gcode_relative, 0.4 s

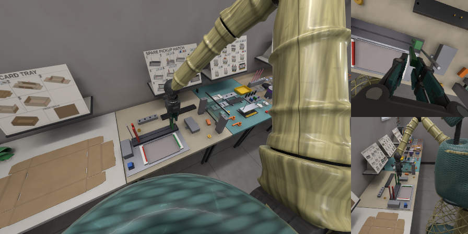R 634 -96 183, 0 0 -100, 23 -97 0, 20. Base. Head -11 48. Camera 128 -15 761, 65 -13 -75, -19 -98 0

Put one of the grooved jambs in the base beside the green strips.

G91 G1 X-0.3 Y-10.0 Z27.8
